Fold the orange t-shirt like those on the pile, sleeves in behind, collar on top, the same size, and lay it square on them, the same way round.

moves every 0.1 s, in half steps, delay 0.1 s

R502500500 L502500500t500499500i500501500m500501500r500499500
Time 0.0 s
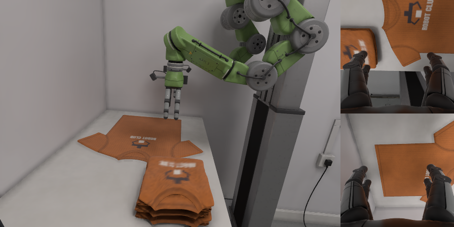C519 R506556516500600500494500400126t518426647i518574647m482574647r482426647e578520527 L506556438500600500506500600126t518574647i518426647m482426647r482574647e578517427

R502502502500504500500t500503501i500496502m500496502r500504502 L502502500500496500500t500497501i500505502m500505502r500495502
R500504504500508500500t500507502i500490503m500490503r500510503 L500504500500492500500t500493502i500511503m500511503r500489503
R500508506500512500500t500502501i500498501m500498501r500502501 L498508500500488500500t500499501i500502501m500502501r500498501
R500512506500514500500t500507502i500489503m500489503r500511503e504504500 L498512500500486500500t500494501i500509502m500509502r500491502
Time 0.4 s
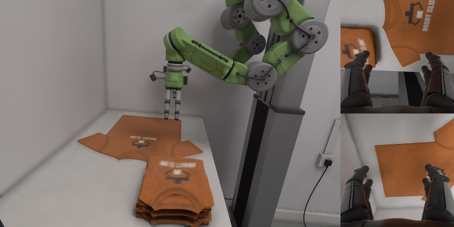C519 R506558517500600500489500401121t518431648i518568649m482568649r482433649e578521527 L505558438500600500501500600120t518569648i518433649m482433649r482567649e578518427

R500514508500518500500t500499499i500503498m500503498r500497498e506500500 L498514500500482500500t500501499i500497498m500497498r500503498
R500516510500520500500t500503501i500495501m500495501r500505501e506502500 L498514500500480500500t500496501i500507501m500507501r500493501e498508500
R500516510500522502500t500512502i500481503m500481503r500519503 L498516500500478502500t500486502i500521502m500521502r500479502
R500518512500524500500t500502499i500501498m500501498r500499498e506502500 L498518498500476502500t500498498i500500498m500500498r500500498
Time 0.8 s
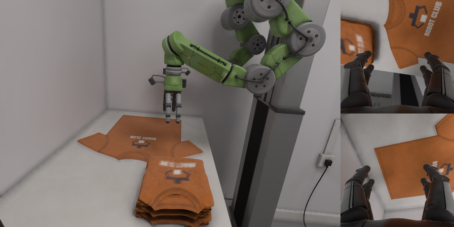C519 R506561519500600500474500403110t518436649i518561650m482561650r482439650e579522527 L504561438500600500486500599107t518564649i518441650m482441650r482559650e577521427

R501520514500526500500t500499497i500505496m500505496r500495496 L498520498500474500500t500500497i500496497m500496497r500504497
R501522514500528500500t500497497i500509496m500509496r500491496 L496522498500472500500t500500499i500498499m500498499r500502499
R499522514500530500500t500502499i500502498m500502498r500498498 L496524498500470500500t500485502i500520501m500520501r500480501
R499522514500532502500t500504499i500497499m500497499r500503499 L496524500500468500500t500498500i500499499m500499499r500501499
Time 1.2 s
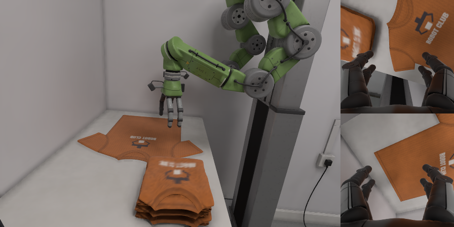C519 R505566522501600500454500411111t518437647i518564647m482564647r482436647e579524527 L503566437500600500465500594097t518558648i518445649m482445649r482555649e577525428

R501526516500532502500t500506500 L496524500500468500500t500490500i500510500m500510500r500490500
R501526516500532500500i500496500m500496500r500504500 L496524498500468502500t500503498i500493498m500493498r500507498
R499526516500534500500i500495500m500495500r500505500 L496526498500466502500t500499498i500499498m500499498r500501498
R499526516502536500500i500494500m500494500r500506500 L496528498500464500500t500501499i500500499m500500499r500500499
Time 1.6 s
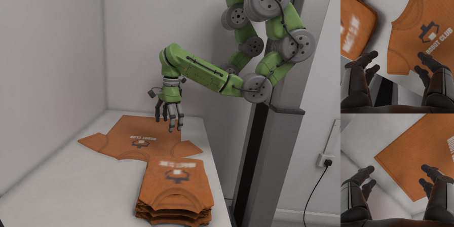C519 R505572525500600500434500425101t518443647i518559647m482559647r482441647e579528527 L502572437500600500443500582092t518554647i518447648m482447648r482553648e576529428

R501526516500536500500t500506500 L494528498500464500500t500487500i500518499m500518499r500482499
R501528518500534500500t500508500i500495500m500495500r500505500 L494526500500466500500t500495500i500503499m500503499r500497499
R499528518500534500500t500508500i500495500m500495500r500505500 L494526500500466500500t500496499i500502499m500502499r500498499
R499526516500534502500t500506500i500494500m500494500r500506500 L496526498500466500500t500501500i500497500m500497500r500503500
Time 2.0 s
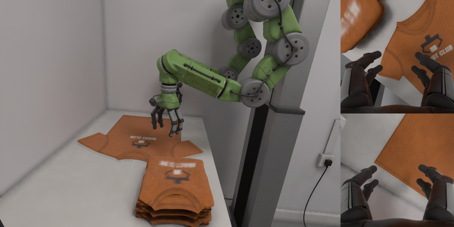C519 R505578529501600499416500446087t518450647i518553647m482553647r482447647e579532527 L501578437500600500423500564078t518547647i518454647m482454647r482546646e575533428

R501524516502534502500t500506500i500495500m500495500r500505500 L496526498500466502500t500499500i500503500m500503500r500497500
R501524516502534500500t500505500i500494500m500494500r500506500 L496524500500466502500t500497500
R501524514500532500500t500505500i500495500m500495500r500505500 L498524500500468500500t500496500i500505500m500505500r500495500
R501524514500530500500t500505500i500494500m500494500r500506500 L498524498500472500500t500495500i500504500m500504500r500496500
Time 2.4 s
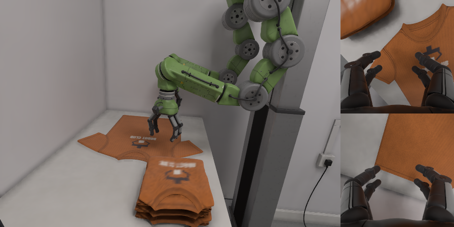C519 R504584533500600500405500468074t518457647i518546646m482546646r482454646e579535527 L499584437500600500410500543072t518545646i518457647m482457647r482543647e574536428

R499522514500528500500t500505500i500495500m500495500r500505500 L496522498500472500500t500495500i500505500m500505500r500495500
R500520512500526500500i500495500m500495500r500505500 L496520500500474500500t500495500i500504500m500504500r500495500
R500518512500524502500t500504500i500495500m500495500r500505500 L498518500500476502500t500495500i500505500m500505500r500495500
R500516512500522502500t500504500i500495500m500495500r500505500 L498516498500478502500t500498500
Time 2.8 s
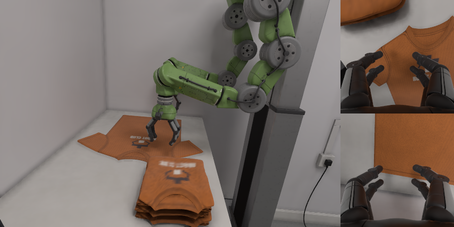C519 R504588535500600500401500488063t518462647i518541646m482541646r482459646e579537527 L498588437500600500403500524061t518539647i518462647m482462647r482538647e574537428

R502514510500520500500t500504500i500495500m500495500r500505500 L498514498500480500500t500489498i500517497m500517497r500483497
R500512508500518500500t500503500i500495500m500495500r500505500 L500514500500482500500t500498500i500502500m500502500r500498500
R500512506502516502500t500503500 L500512500500484500500t500497500i500504500m500504500r500496500
R502510506502512500500t500510498i500487498m500487498r500513498 L498508500500486500500t500501501i500496501m500495501r500505501
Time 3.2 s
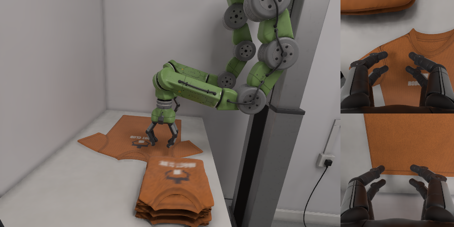C519 R503592537500600500400500502053t518466647i518535647m482535647r482465647e579538527 L498592437500600500400500510049t518534646i518469646m482469646r482531646e573538428

R502506504500508500500t500501500i500498500m500498500r500502500 L500504498
Rt500498500 L502502500500496502500
hold
L502500500500500500500
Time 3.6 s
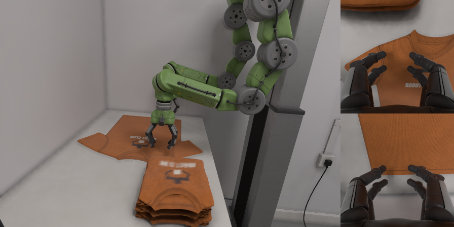C519 R503592538500600500400500506049t518468647i518532646m482532646r482468646e579538527 L497592437500600500400500505049t518533647i518468646m482467646r482533646e574539428

hold
hold
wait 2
L504498500
R504498500
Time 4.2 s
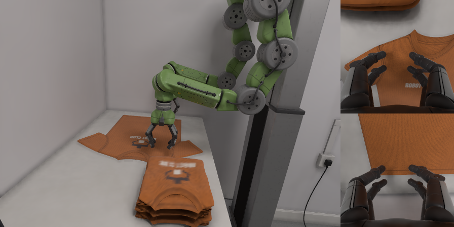C519 R503592538500600500400500506050t518467647i518533646m482533646r482467646e579538527 L497592437500600500400500506049t518533647i518468646m482467646r482533646e573539428

hold
R502498500
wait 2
R502504500 L502502498
R502508500 L502508498
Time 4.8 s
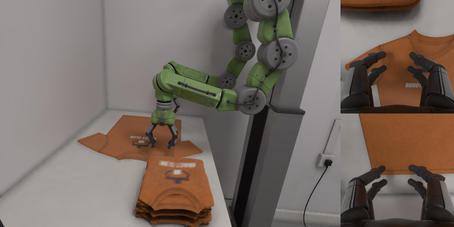C519 R504592538500600500400500506050t518467647i518533646m482533646r482467646e579538526 L498592437500600500400500506049t518533647i518468646m482467646r482533646e574539428

R502512500 L502512500
R500514500 L502514500
R500516498 L500516498
R502518498 L500518498
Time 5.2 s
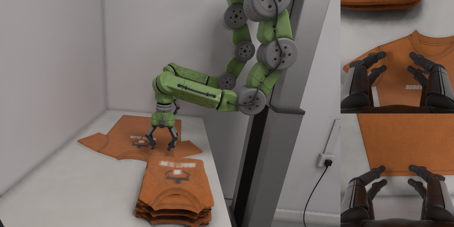C519 R503595538500600500400500506050t518467647i518533646m482533646r482467646e579539527 L498595436500600500400500506050t518533647i518468646m482467646r482533646e574539428

R502520500 L500518500
R502518500 L502518500
R502516500 L502518498
R502516500 L502516498
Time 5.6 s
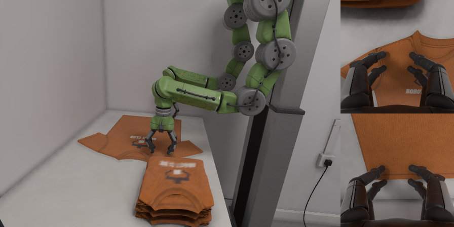C519 R503600538500600500400500506050t518467647i518533646m482533646r482467646e579539526 L497600436500600500400500506050t518533647i518468646m482467646r482533646e574540428

R502512500 L502512498
R502508500 L502508500
R502504498
L502500500i500499500
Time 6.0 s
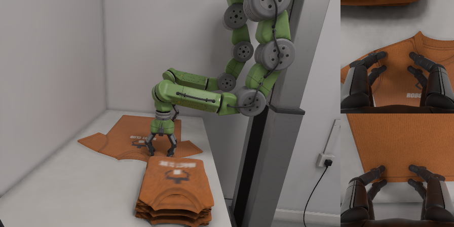C519 R503602538500600500400500506050t518467647i518533646m482533646r482467646e579540526 L497602436500600500400500506049t518533647i518468646m482467646r482533646e574540428

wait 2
R502502500 L502502500
R502504500 L502504500m500500501r500500501
Li500499501
R502504500 Lm500501501
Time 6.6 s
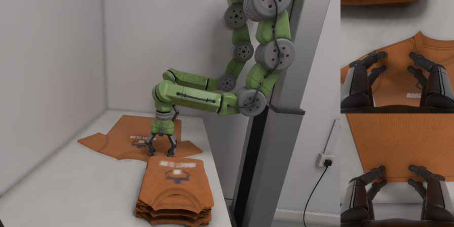C519 R503602538500600500400500506050t518467647i518533646m482533646r482467646e579540526 L497602436500600500400500506050t518533647i518467646m482467647r482533647e574540428

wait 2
Rt500503500i500495500m500496500r500504500 Lt500497499i500504499m500505499r500495499
Rt500512498i500484497m500484497r500516497 Lt500490498i500515497m500515497r500485497
Rt500520495i500473492m500473492r500527492 Lt500483496i500525493m500525493r500475493
R502502500t500518495i500475492m500475492r500525492 Lt500484496i500522493m500522493r500477493
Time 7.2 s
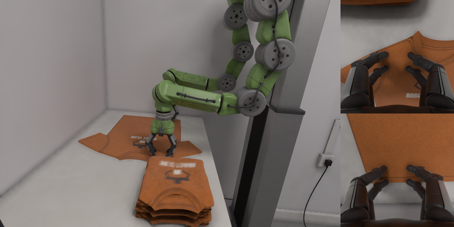C519 R503602538500600500400500506034t518474646i518524645m482524645r482475645e579540526 L497602436500600500400500506035t518527645i518476645m482475645r482525645e574540428

Rt500510498i500487497m500487497r500513497 Lt500491498i500511497m500511497r500488497
Rt500502501i500499502m500499502r500501502 Lt500497501i500501502m500501502r500499502
Rt500500502i500503504m500501503r500499503 Lt500500502i500497503m500498503r500502503
Rt500497502i500506503m500505503r500495503 Lt500503502i500494503m500495503r500505503
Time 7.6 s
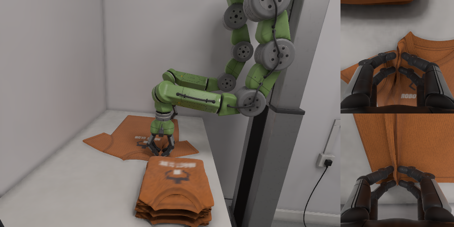C519 R503603538500600500400500506008t518486644i518510643m482511643r482489643e579540526 L497603436500600500400500506011t518515644i518489643m482489643r482511643e574540428

Rt500491502i500513503m500512503r500489503 Lt500508502i500488503m500489503r500511503
Rt500487502i500516503m500516503r500484503 Lt500512502i500485503m500485503r500515503
Rt500488501i500514502m500515502r500486502 Lt500511502i500488502m500486502r500514502
Rt500491501i500509501m500512501r500489501 Lt500509501m500488501r500512501
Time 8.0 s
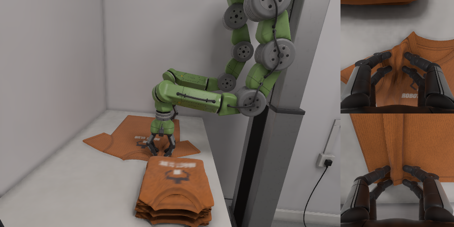C519 R503602538500600500400500506033t518474646i518524646m482524646r482476646e579540526 L497602436500600500400500506034t518526646i518476646m482477646r482523646e574540428

Rt500494501i500506501m500509501r500492501 Li500496501m500491501r500510501
Ri500505501r500494501 Lt500504501i500497501m500493501r500508501
Rt500501501i500500501m500500501r500500501 Lt500499501i500500501m500500501r500500501
Rt500506499i500492499m500492499r500508499 Lt500495499i500507498m500507499r500493499
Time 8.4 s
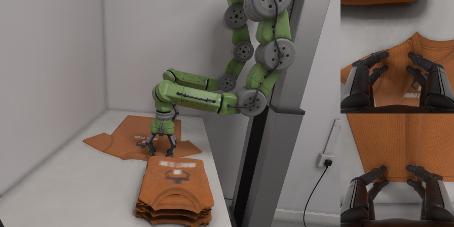C519 R503602538500600500400500506044t518469647i518529647m482531646r482470646e579540526 L497602436500600500400500506042t518531647i518473646m482470646r482530646e574540428

Rt500519494i500474491m500474492r500526492 Lt500482494i500525491m500525492r500474492
Rt500530487i500459480m500459481r500541481 Lt500471488i500540481m500540482r500460482
Rt500524490i500468484m500468485r500532484 Lt500477491i500531486m500531486r500468486
Rt500509498i500489497m500488496r500513496 Lt500490498i500512497m500513496r500487496
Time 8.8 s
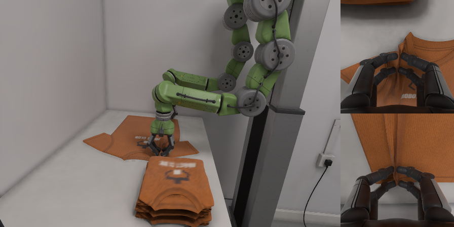C519 R503603538500600500400500506000t518489641i518504638m482508640r482492640e580540526 L497603436500600500400500506001t518513641i518495639m482491640r482509640e574540428

Rt500507499i500493499m500490498r500510497 Lt500493499i500508498m500510497r500489497
Rt500499502i500502503m500499502r500501502 Lt500500501i500498502m500501501r500499501
Rt500491503i500514505m500510504r500489504 Lt500508503i500487505m500490504r500510504
Rt500489504i500518506m500514505r500486505 Lt500510503i500483505m500486504r500514504
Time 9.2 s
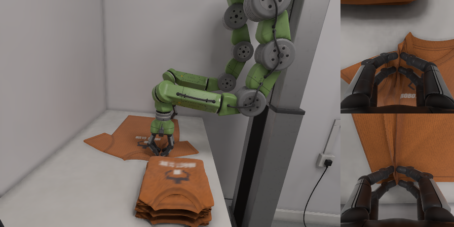C519 R503602538500600500400500506005t518486644i518508642m482510643r482490643e579540526 L497603436500600500400500506007t518514644i518492643m482489643r482511643e574540428

Rt500490503i500517505m500515504r500485504 Lt500511503i500482504m500485504r500515503
Ri500509502 Lt500508502i500491502m500488503r500510502
Rt500496501i500505501m500507501r500494501 Lt500506502m500491503r500507502
Rr500496501 Lm500493502
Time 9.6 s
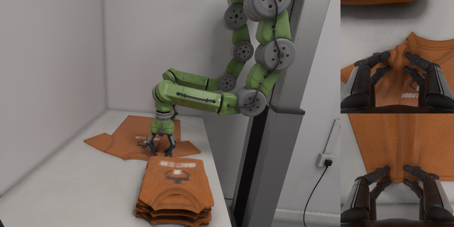C519 R503602538500600500400500506030t518477647i518523647m482523646r482477647e579540526 L497602436500600500400500506032t518525647i518477647m482477646r482523646e574540428

Rt500503499i500496499m500497499r500503499 Lt500499500i500501500m500499500r500500501
Rt500511497i500486496m500485496r500514496 Lt500488496i500515495m500515495r500485495
Rt500518494i500476491m500475491r500525491 Lt500479492i500528489m500528489r500472489
Rt500518493i500475489m500474489r500526489 Lt500476490i500532485m500533485r500467484
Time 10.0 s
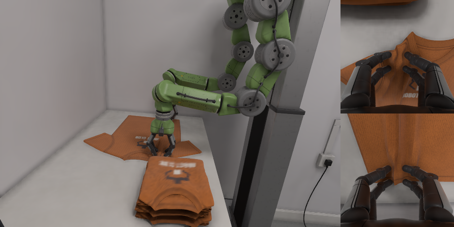C519 R503603538500600500400500506008t518487644i518511643m482512643r482489643e580540526 L497603436500600500400500506009t518514644i518489643m482489643r482511643e574540428

Rt500510496i500487495m500487495r500513495 Lt500486495i500518492m500519492r500482492
Rt500505499i500494499m500492498r500508498 Lt500493498i500509497m500511497r500489496
Rt500502500i500498501m500496500r500504500 Lt500495499i500506499m500508498r500492498
Rt500495503i500506504m500506503r500495503 Lt500494498i500508498m500509497r500490497
Rt500500501i500499501m500498501r500503500 Lt500492497i500510496m500511495r500487495
Rt500506498i500491497m500490497r500510496 Lt500489496i500514494m500515494r500483493
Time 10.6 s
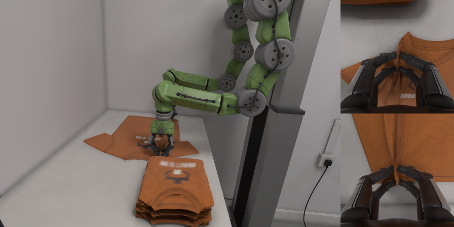C519 R503602538500600500400500506006t518488645i518509644m482511644r482490644e579540526 L497603436500600500400500506003t519511644i518493643m482492643r482509643e574540428

Rt500514494i500481491m500480491r500519491 Lt500481491i500524486m500525486r500474485
Rt500517492i500477488m500476488r500523488 Lt500477488i500529482m500530481r500469481
Rt500521488i500472482m500471482r500529482 Lt500475485i500533478m500534477r500465477
Rt500524486i500468478m500467478r500533478 Lt500474485r500464476
Rt500526484i500466475m500465475r500536475 Li500534477m500535476
Ri500465475m500464475 Lt500474484
Rt500526484
hold
Lr500464475
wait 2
R500494500 L500492500
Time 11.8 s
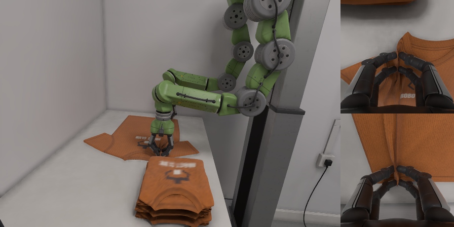C519 R503602538500600500400500506000t518490645i518506643m482508644r482493644e579540526 L497603436500600500400500506001t519510644i518493643m482493643r482509644e574540428

R498484500 L498484500
R496476500 L496478500
R496474500 L496474498
R494470502 L494468498
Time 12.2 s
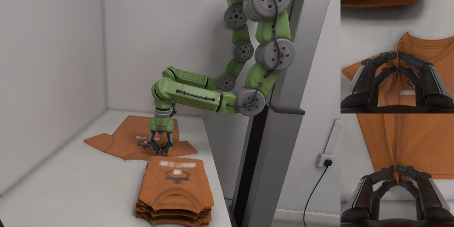C519 R502598538500600500400500506000t518490645i518506643m482508644r482493644e579539527 L496598436500600500400500506001t519510644i518493643m482493643r482509644e573540428

R492464502 L492464500
R490462500 L490464500
R488460500 L490462500
R486456501 L486458501
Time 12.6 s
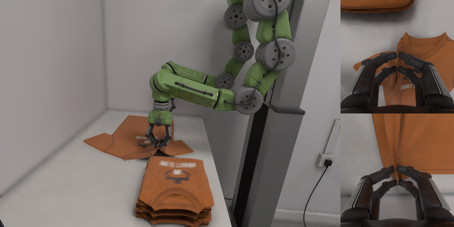C519 R500590538500600500400500506000t518490645i518506643m482508644r482493644e576538527 L494590436500600500400500506001t519510644i518493643m482493643r482509644e570538428

R484456503 L484456501
R482454503 L482454501
R480452503e472478505 L480452501e484494503
R476452503 L476450499
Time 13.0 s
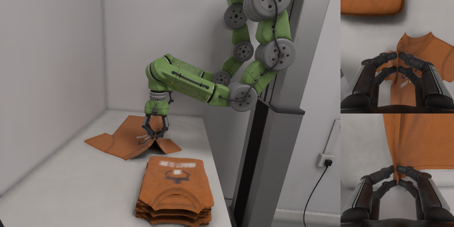C519 R496580538500600500400500506000t518490645i518506643m482508644r482493644e570535528 L490581436500600500400500506001t519510644i518493643m482493643r482509644e565536429

R474452503 L472450501
R472454501 L472454501
R470454501 L470454501
R470456503 L470456501
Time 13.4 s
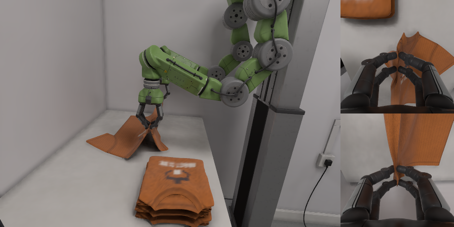C519 R489570539500600500400500506000t518490645i518506643m482508644r482493644e562530529 L483570436500600500400500506001t519510644i518493643m482493643r482509644e556532430

R470460503 L470460501
R468464503 L468464501
R468466503 L468466501
R468470501 L468470501
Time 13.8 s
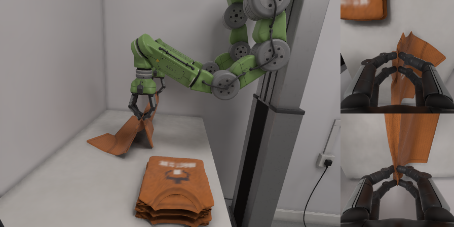C519 R482563540500600500400500506000t518490645i518506643m482508644r482493644e554525530 L476563437500600500400500506001t519510644i518493643m482493643r482509644e548526430

R468474501 L468474503
R468476501 L470476501
R472478501 L472478501
R474480503 L474482501
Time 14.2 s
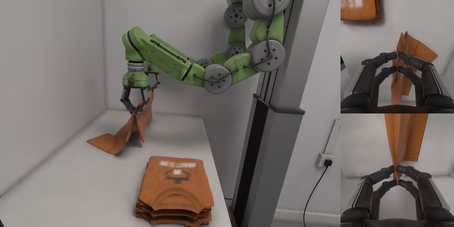C519 R475558540501600500400501506000t518490645i518506643m482508644r482493644e547521531 L469558437500600500400500506001t519510644i518493643m482493643r482509644e541522431

R478484503 L478484501
R482488501 L482486501
R486490501 L484490501
R492492500 L492494500
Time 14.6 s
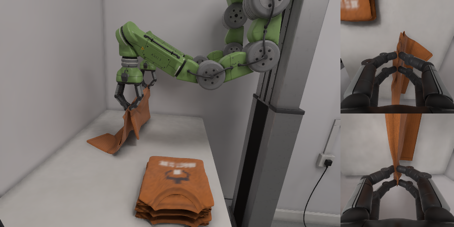C519 R470555540500600500400500506000t518490645i518506643m482508644r482493644e542518531 L464555437500600500400500506001t519509644i518493643m482493643r482509644e536519431

hold
hold
hold
hold
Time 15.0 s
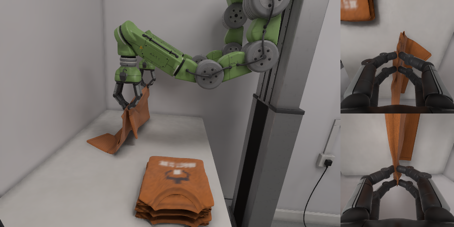C519 R470555540500600500400500506000t518490645i518506643m482508644r482493644e542518531 L464555437500600500400500506001t519509644i518493643m482493643r482509644e536519431

hold
hold
hold
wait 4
R498498500 L498498500 B499500500
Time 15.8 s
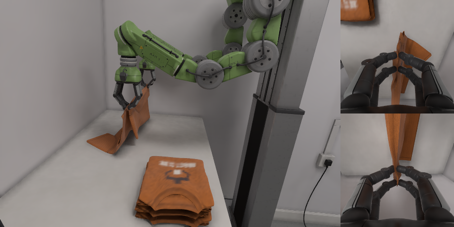C519 R470555540500600500400500506000t518490645i518506643m482508644r482493644e542518531 L464555437500600500400500506001t519509644i518493643m482493643r482509644e536519431

R494498500 L494498500 B496500500
R490498500 L490498500 B493500500
R486498501 L486498501 B491500500
R484496501 L484496501 B490500500
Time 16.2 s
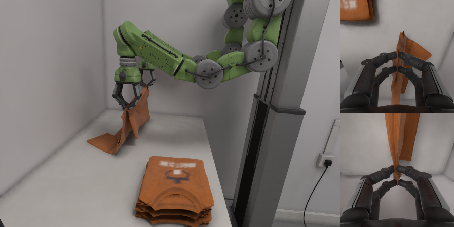C519 R469555540500600500400500506000t518490645i518506643m482508644r482493644e542518531 L463555438500600500400500506001t519509644i518493643m482493643r482509644e536519431

R480498501 L478498501 B488500500
R474498503 L474500501 B486500500
R472498503 L474498501 B485500500
R472498501 L474496501 B485500500
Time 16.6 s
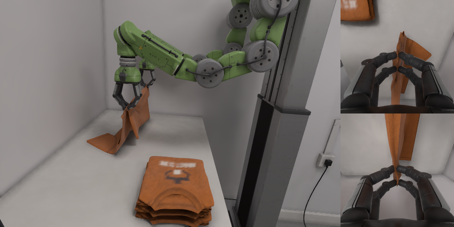C519 R469555540501600500400501506000t518490645i518506643m482508644r482493644e542517532 L463555438501600500400501506001t519509644i518493643m482493643r482509644e536518431

R474498501 L474496501 B485500501
R474498501 L472498501 B485500501
R474498503 L474498501 B486500500
R476496503 L476498501 B487500500
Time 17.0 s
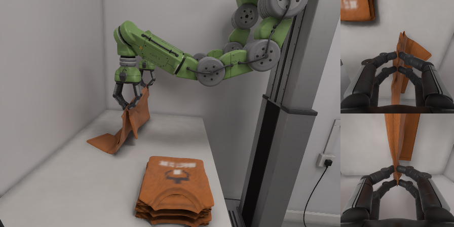C519 R469555540501600500400501506000t518490645i518506643m482508644r482493644e542515532 L463555437501600500400500506001t519509644i518493643m482493643r482509644e536516431

R480496501 L478498501 B488500500
R484498501 L484498501 B490500500
R488498500 L488496500 B492500500
R492498500 L492498500 B494500500
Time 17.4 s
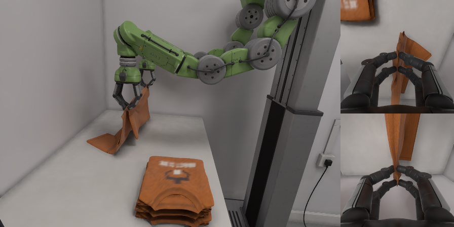C519 R469555540500600500400500506000t518490645i518506643m482508644r482493644e543514532 L464555437500600500400500506001t519509644i518493643m482493643r482509644e537515431

R496498500 L496498500
hold
hold
hold
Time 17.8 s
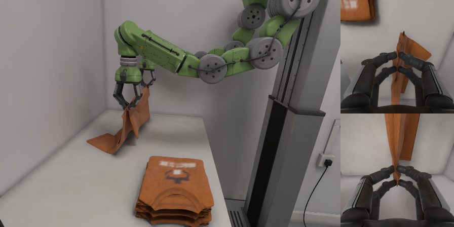C519 R470555540500600500400500506000t518490645i518506643m482508644r482493644e543514532 L464555437500600500400500506001t519509644i518493643m482493643r482509644e537514431

hold
hold
hold
hold
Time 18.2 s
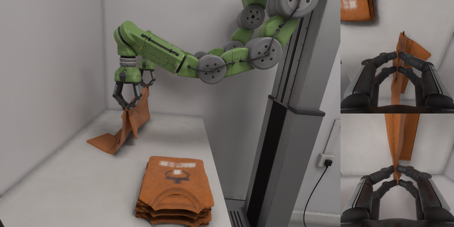C519 R469555540500600500400500506000t518490645i518506643m482508644r482493644e543514532 L463555437500600500400500506001t519509644i518493643m482493643r482509644e538514431

hold
hold
hold
hold
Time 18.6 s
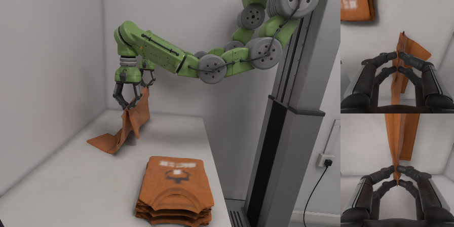C519 R469555540500600500400500506000t518490645i518506643m482508644r482493644e543514532 L463555437500600500400500506001t519509644i518493643m482493643r482509644e537514431

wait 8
Li500535476
hold
hold
hold
hold
hold
hold
hold
R508502500 L508502500
R514504499 L514504499
R518506499 L518506499
R518508499 L518506497
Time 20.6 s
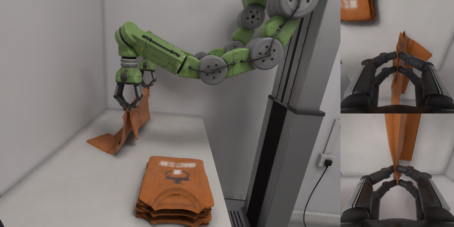C519 R471556540500600500400500506000t518490645i518506643m482508644r482493644e545515532 L465556437500600500400500506001t519509644i518492643m482493643r482509644e539516431

R520512499 L522512497
R522512499 L522512499
R526514499500500502500 L524514499
R526516499 L526516499500500502500
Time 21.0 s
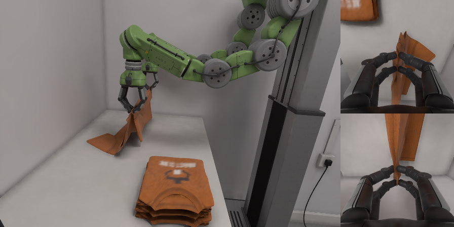C519 R475559540500600500400500506000t518490645i518506643m482508644r482493644e550519531 L469559437500600500400500506001t519509644i518492643m482493643r482509644e544519431

R528518497500500502500 L528518497
R528518497500500502500 L528518497500500502500
R530520497500500502500 L530520497500500504500
R530522499500500504500 L530524497
